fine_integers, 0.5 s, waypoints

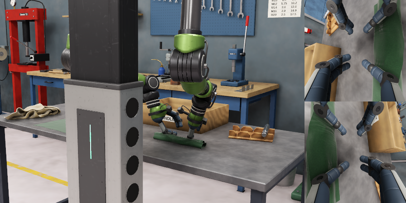R 387 -51 47, 61 42 -67, 74 0 67, 25, tips 0 -23 145, 12 19 147, -12 19 146. L 388 41 47, 61 -42 -67, -74 0 -67, 26, tips 0 25 146, 12 -19 147, -12 -19 146. Base. Camera -1011 -862 458, 79 59 -17, 60 -80 0
38733,-5103,4744,17368,20552,11504,2484,0,-2279,14513,1152,1915,14667,-1151,1914,14633,38757,4074,4722,-17309,20644,-11515,2634,0,2457,14627,1152,-1892,14650,-1151,-1883,14641,0,0,0

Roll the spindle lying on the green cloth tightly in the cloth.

35640,-5071,6377,17283,20496,11588,2314,0,-2104,14527,1152,1912,14633,-1151,1948,14643,35681,4113,6356,-17205,20593,-11611,2300,0,2128,14523,1151,-1927,14661,-1152,-1917,14651,16,-1,0
